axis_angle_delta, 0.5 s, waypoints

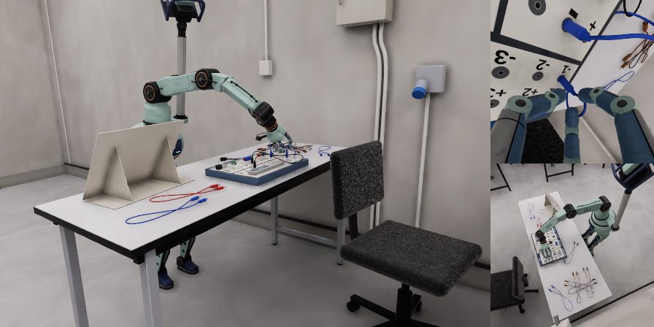R 660 217 841, 2 67 -75, 0 75 67, 19, tips 0 -17 147, 15 9 147, -16 9 147. Base. Camera 1603 -1239 1174, -62 75 -23, 78 63 -3

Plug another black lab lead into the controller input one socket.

position: -4.7 -1.1 7.8; rotation: -0.50 0.80 -0.33 16.2; gripper: 1.8; thumb: 0.0 0.0 0.0; index: 0.0 0.0 0.0; middle: 0.0 0.0 0.0
base: 0.0 0.0 0.0
